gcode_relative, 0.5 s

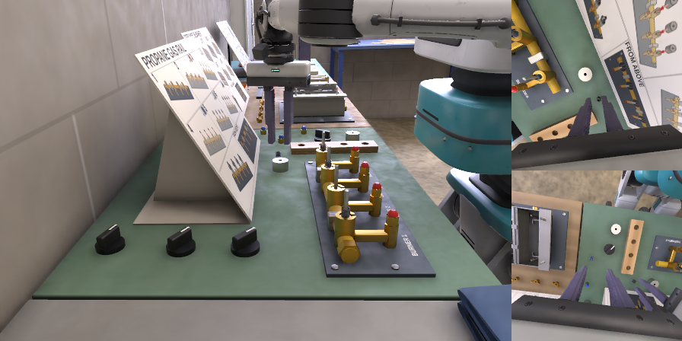R 359 -270 146, 0 1 -100, 1 100 1, 47. L 424 -99 49, 0 1 -100, 96 -26 -1, 25. Base. Camera 431 757 316, 5 -93 -37, -100 -4 -3

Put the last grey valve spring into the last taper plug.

T1 G91 G1 X0.4 Y-8.7 Z1.0
T2 G91 G1 X1.0 Y-7.5 Z-2.1 A0.0 B0.1 C0.2 S24.7
